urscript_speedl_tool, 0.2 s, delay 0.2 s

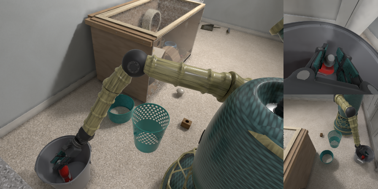R -392 932 434, -65 60 -47, -58 1 82, 29. Camera 1161, 5 67 74, 100 -7 0

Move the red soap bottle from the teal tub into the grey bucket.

speedl(in_tool([-0.010, 0.003, 0.011, 0.00, 0.00, 0.00]), a=5)
rq_move(209)
